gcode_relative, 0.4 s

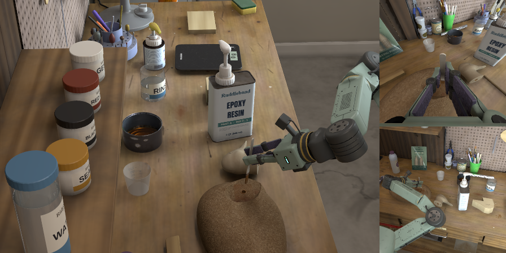R 736 -86 1064, 68 -50 -54, -59 -81 0, 8. Base. Camera 952 1031 1980, -5 -80 -59, -100 7 0

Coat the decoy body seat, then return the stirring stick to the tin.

G91 G1 X-4.4 Y-1.6 Z-10.7 A1.7 B1.9 C0.1 S0.0
